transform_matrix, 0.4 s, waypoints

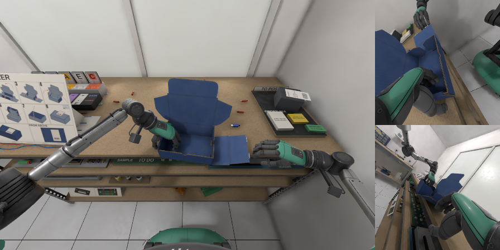R 388 -286 850, 23 61 -76, 27 70 65, 44, tips 15 18 124, 21 76 125, 4 76 125, -13 77 121, -28 78 109. L 443 93 852, -1 13 -99, -9 99 13, 60, tips 15 -9 124, 21 -84 125, 4 -84 125, -12 -85 122, -28 -87 109. Base. Head 0 42. Camera 121 0 1334, 68 0 -73, 0 -100 0
right matrix: -0.934 0.275 0.230 0.388 0.358 0.705 0.612 -0.286 0.006 0.654 -0.757 0.850; gripper: 0.044; thumb: 0.015 0.018 0.124; index: 0.021 0.076 0.125; middle: 0.004 0.076 0.125; ring: -0.013 0.077 0.121; little: -0.028 0.078 0.109
left matrix: -0.995 -0.095 -0.013 0.443 -0.096 0.986 0.134 0.093 0.000 0.134 -0.991 0.852; gripper: 0.060; thumb: 0.015 -0.009 0.124; index: 0.021 -0.084 0.125; middle: 0.004 -0.084 0.125; ring: -0.012 -0.085 0.122; little: -0.028 -0.087 0.109
base: 0.000 0.000 0.000
head: 0.001 0.734

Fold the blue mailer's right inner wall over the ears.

right matrix: -0.937 0.267 0.227 0.393 0.350 0.705 0.617 -0.260 0.005 0.657 -0.754 0.845; gripper: 0.043; thumb: 0.015 0.017 0.124; little: -0.028 0.079 0.109
left matrix: -0.994 -0.111 -0.017 0.442 -0.112 0.984 0.137 0.093 0.001 0.138 -0.990 0.834; index: 0.022 -0.084 0.125; middle: 0.005 -0.084 0.125; little: -0.028 -0.086 0.109
